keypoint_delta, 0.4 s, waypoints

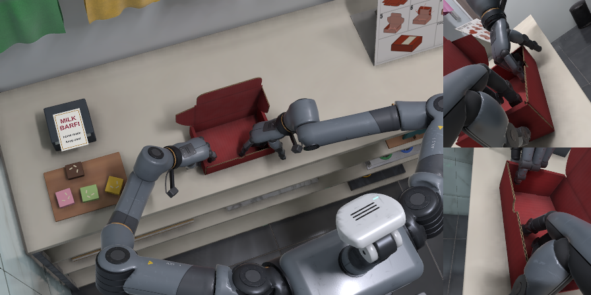R 233 1759 633, 9 97 -24, -97 14 19, 72, tips 17 -12 122, 29 108 123, 6 44 75, -13 40 67. L 62 1733 598, 24 96 14, -83 28 -48, 9, tips 16 -28 122, 25 -61 124, 6 -45 65, -13 -42 58. Base. Camera 1779, 6 94 34, 100 -6 0

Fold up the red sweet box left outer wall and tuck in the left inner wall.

R497525501507490497539501491t500500500i498483504m500500499r500500500 L496496502482506488521493511t501515501i502481501m500501509r500502508 B500500501
